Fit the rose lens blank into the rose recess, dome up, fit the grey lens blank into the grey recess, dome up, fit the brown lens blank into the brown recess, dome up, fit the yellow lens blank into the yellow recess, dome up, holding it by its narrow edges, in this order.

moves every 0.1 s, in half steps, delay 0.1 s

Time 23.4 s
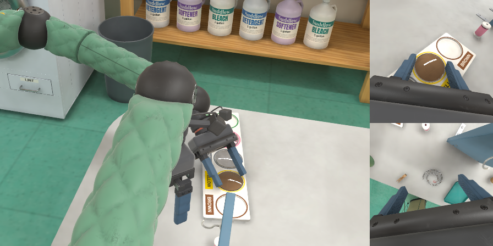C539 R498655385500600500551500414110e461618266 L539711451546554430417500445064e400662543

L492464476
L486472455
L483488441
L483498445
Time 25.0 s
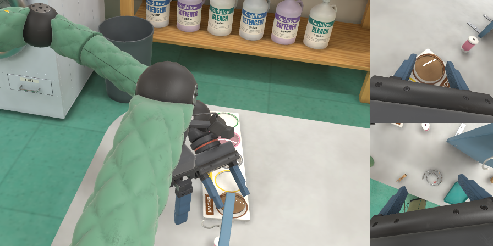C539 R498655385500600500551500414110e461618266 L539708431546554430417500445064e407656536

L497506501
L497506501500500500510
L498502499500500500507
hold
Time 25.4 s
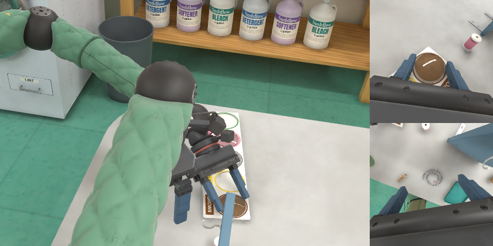C539 R498654385500600500551500414110e461618266 L539711431546554430417500445064e407658535

hold
hold
hold
L496488501
L495478502
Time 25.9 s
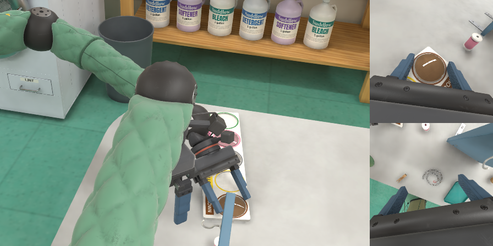C539 R498655385500600500551500414110e461618266 L539711431546554430417500445071e407658535

L485468514
L472464526
L452474547e465492545
L435488564e451498559
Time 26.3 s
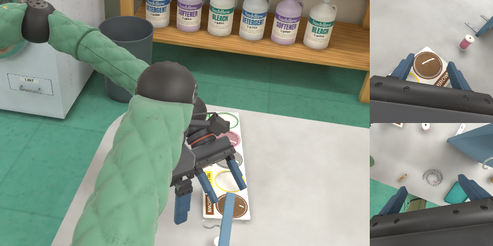C539 R498655385500600500551500414110e461618266 L535705435547554430417500445071e404654539

L425498573e441506566
L425498575e434512566
L424498577e431514565
L423496575e430516560
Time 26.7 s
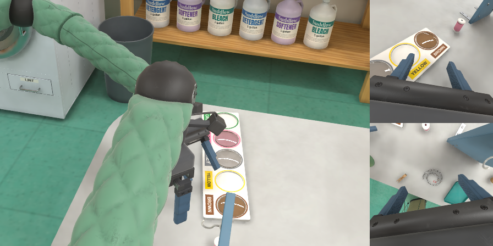C539 R498654385500600500551500414110e461619266 L519705450547554430417500444071e391651555

L423496575e429516556
L422498576e423518556
L424496577e423518551
L424498577e419522548
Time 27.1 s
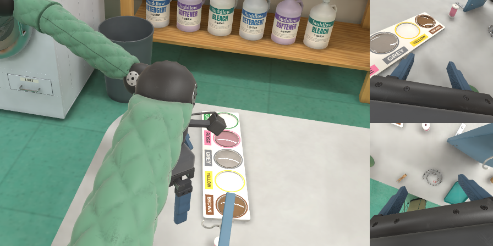C539 R498655385500600500551500414110e461618266 L503705467547554430417500444071e373651569

L425496575e419522543
L423500575e418518541
L429498570e422514536
L438498563e429520528
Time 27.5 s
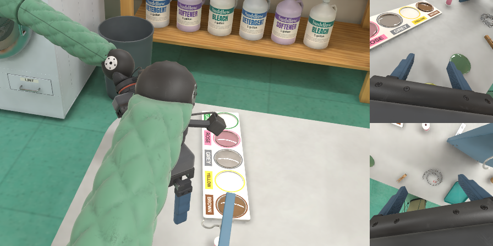C539 R498655385500600500551500414110e461619265 L487705483547554430417500444071e354653580

L448498550e447516519
L461498537
L476498521
L488496511
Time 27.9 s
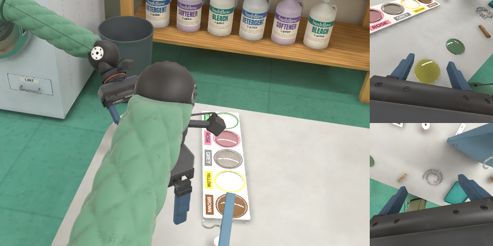C539 R498655385500600500551500414110e461619265 L477705493547554430417500445071e340654585

L494498504
hold
hold
hold
hold
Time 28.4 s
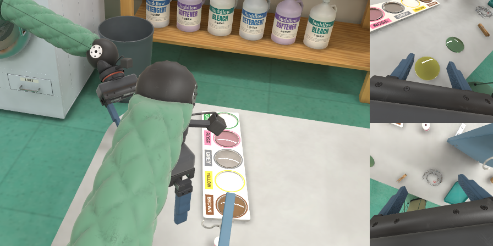C539 R498654385500600500551500414110e461619266 L476705494546554430417500445071e338654586

hold
L498498499
hold
L498498499
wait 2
L504514495
L509528493
L506530494
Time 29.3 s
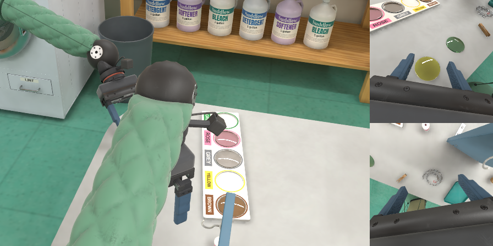C539 R498654385500600500551500414110e461619265 L477706493546554430417500445071e339655585

L501522498
L496514499
L496504501
L497500501
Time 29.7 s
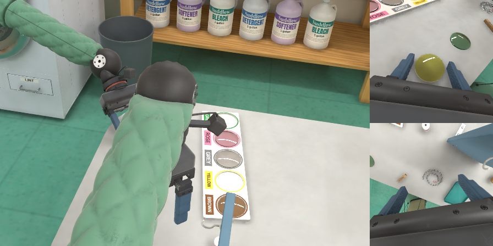C539 R498655385500600500551500414110e461619266 L478712492546554430417500445071e340659584

L497498501500500500489
hold
hold
hold
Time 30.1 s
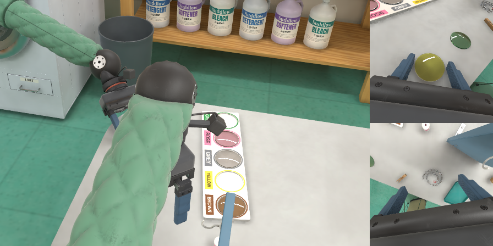C539 R498655385500600500551500414110e461619265 L478712492546554430417500445065e340659584

hold
L497498501501500498494
hold
hold
L498488499
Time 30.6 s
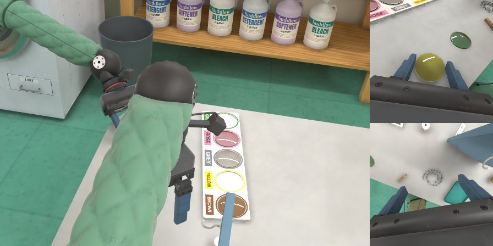C539 R498654385500600500551500414110e461619266 L478712492547554430417500445064e340659584

L501478498
L509466493e521484495
L521460484
L546472467
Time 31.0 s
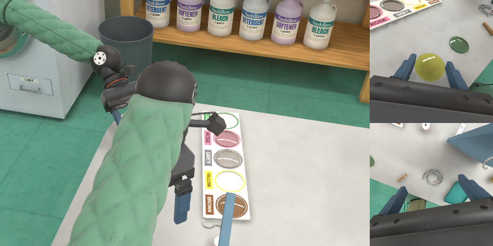C539 R498654385500600500551500414110e461619265 L480708491547554430417501445064e341656584

L568490452
L579498443
L582498442e596506451
R496496501 L582496442e595504447
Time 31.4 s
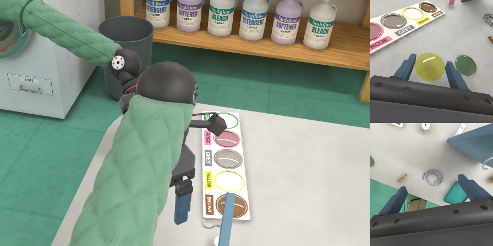C539 R498655385500600500551500414110e461619266 L495706481546554430416500445064e356655578

L582494442e593510442
L582494442e592514437
L584496443500498500500e590516432
L584498443e587522427
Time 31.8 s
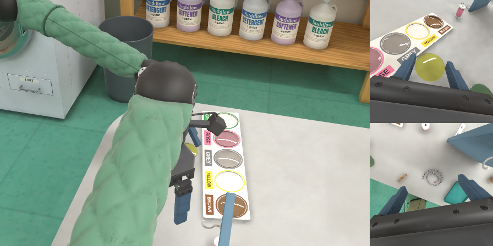C539 R498655385500600500551500414110e461619265 L513706469546554430416500445064e375655567

L582496442e584520424
L574498448e577518425
L565494453e567516430
L553494464e554518438
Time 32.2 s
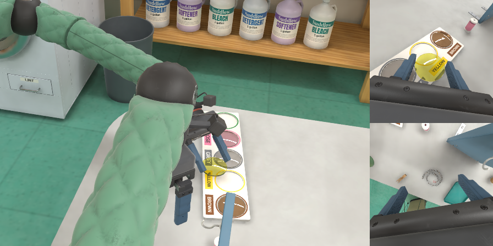C539 R498655385500600500551500414110e461619266 L531706456546555430417499445064e392657553

L539496474e541518449
L522496485e528516463
L509496493e517514476
Le512514483
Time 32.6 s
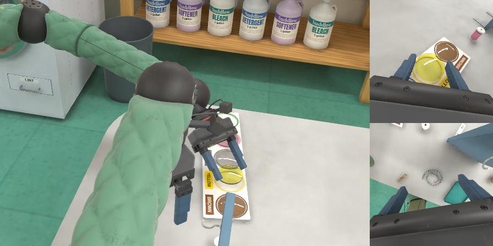C539 R498655385500600500551500414110e461618266 L539706451546554430417500445064e399658544

hold
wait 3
L495496502
hold
hold
